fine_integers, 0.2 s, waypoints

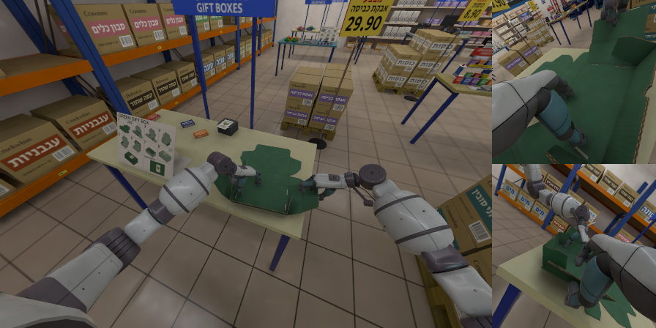R 632 -207 871, 6 40 -91, 11 91 41, 24, tips 24 27 133, 25 89 135, 9 54 93. L 679 68 803, -8 -11 -99, -71 71 -2, 98, tips 22 1 154, 30 -116 155, 7 -118 153. Base. Head 8 45. Camera 161 11 1499, 70 10 -71, 14 -99 0
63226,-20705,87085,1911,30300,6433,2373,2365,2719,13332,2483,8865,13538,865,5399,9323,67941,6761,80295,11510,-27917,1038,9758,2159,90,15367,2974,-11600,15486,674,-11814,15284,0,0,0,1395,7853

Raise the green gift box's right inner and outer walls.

63943,-16464,90685,1911,30300,6433,2334,2348,2760,13284,2457,8942,13536,863,5398,9312,67767,6948,78930,11494,-27760,928,8176,2159,-410,15367,2974,-11400,15486,574,-11565,15392,1,-4,1,1400,7856
